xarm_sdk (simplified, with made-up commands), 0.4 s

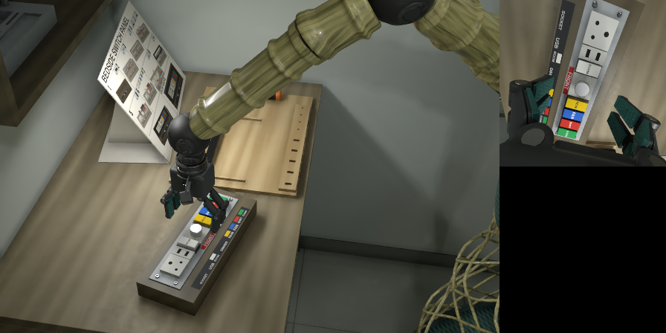R 807 -299 881, 0 0 -100, 72 -70 0, 99. Base. Camera 1052 650 1868, -28 -70 -65, -93 36 0
arm.set_servo_cartesian([806.9, -298.5, 881.1, 179.7, 0.1, 45.9])
arm.set_gripper_position(754)
base.move(0.0, 0.0, 0.0)

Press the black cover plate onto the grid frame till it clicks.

arm.set_servo_cartesian([776.4, -380.1, 880.1, 179.8, 0.1, 48.7])
base.move(0.0, 0.1, 0.0)
